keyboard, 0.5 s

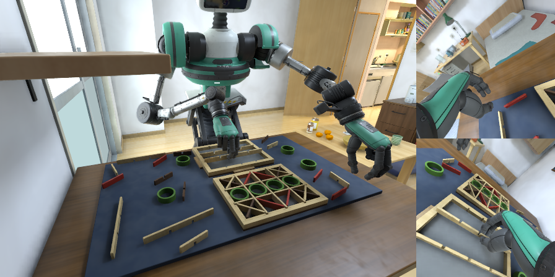R 77 343 643, 2 100 -5, 31 -6 -95, 0, tips 15 41 124, 25 54 125, 6 55 124, -11 43 56, -22 42 51. L 408 301 463, 4 100 -8, -51 9 86, 19, tips 15 -30 124, 23 -63 125, 6 -64 125, -10 -40 66, -21 -39 59. Base. Camera 384, 0 40 92, 100 1 0

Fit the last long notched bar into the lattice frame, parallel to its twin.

R> f8 w2
